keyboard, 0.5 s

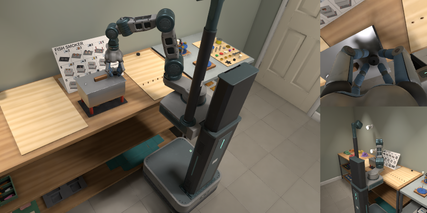R -199 856 1197, 1 100 -2, 84 -1 -54, 43, tips 0 -31 157, 30 0 157, 0 31 158, -31 0 157. Base. Camera 1063, 6 68 73, 100 -9 0

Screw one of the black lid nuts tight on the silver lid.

> w1 e6 x19 thumb 0 10 0 index -7 0 1 middle 0 -10 0 ring 10 0 0
